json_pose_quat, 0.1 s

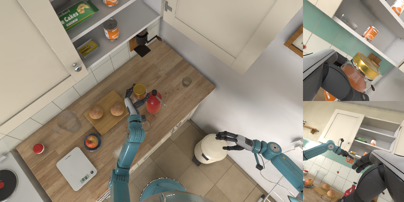R 379 -199 1260, 4 79 -61, 42 54 73, 79, tips 15 0 124, 21 94 126, 4 94 126. L 600 210 1353, 84 -51 -17, -52 -86 -1, 63, tips 15 -7 125, 21 -91 128, 4 -79 125. Camera 181 155 2279, 37 0 -93, 3 -100 1
{"right": {"position": [0.379, -0.199, 1.260], "rotation": [0.075, -0.202, -0.875, -0.434], "gripper": 0.079, "thumb": [0.015, 0.000, 0.124], "index": [0.021, 0.094, 0.126], "middle": [0.004, 0.094, 0.126]}, "left": {"position": [0.600, 0.210, 1.353], "rotation": [0.169, 0.738, -0.207, 0.620], "gripper": 0.063, "thumb": [0.015, -0.007, 0.125], "index": [0.021, -0.091, 0.128], "middle": [0.004, -0.079, 0.125]}}

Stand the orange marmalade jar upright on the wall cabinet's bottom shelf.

{"right": {"position": [0.393, -0.214, 1.276], "rotation": [0.075, -0.271, -0.841, -0.462], "gripper": 0.081, "thumb": [0.015, -0.001, 0.124], "index": [0.021, 0.095, 0.126], "middle": [0.004, 0.095, 0.126]}, "left": {"position": [0.626, 0.242, 1.392], "rotation": [0.132, 0.746, -0.167, 0.631], "gripper": 0.048, "thumb": [0.019, -0.039, 0.122], "index": [0.020, -0.079, 0.129], "middle": [0.004, -0.069, 0.123]}}
